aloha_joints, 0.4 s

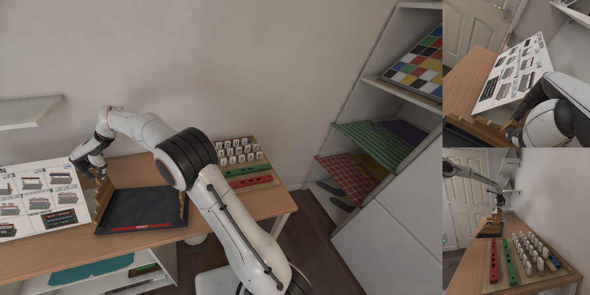R joints -34 40 66 22 63 -78, 586 528 184, -10 6 -99, 18 98 4, 0, tips 21 53 176, 23 80 178, 10 64 89, -15 61 79, -31 60 72. Torso joints 539. Base. Camera 24 139 753, 73 -18 -66, -23 -97 0
[-0.600, 0.701, 1.156, 0.389, 1.103, -1.369, 0.00, 0.021, 0.053, 0.176, 0.023, 0.080, 0.178, 0.010, 0.064, 0.089, -0.015, 0.061, 0.079, -0.031, 0.060, 0.072, 0.539, 0.000, 0.000, 0.000]

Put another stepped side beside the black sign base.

[-0.595, 0.713, 1.158, 0.402, 1.101, -1.380, 0.00, 0.023, 0.068, 0.171, 0.025, 0.066, 0.173, 0.010, 0.064, 0.089, -0.015, 0.061, 0.079, -0.030, 0.059, 0.073, 0.539, 0.000, 0.000, 0.000]
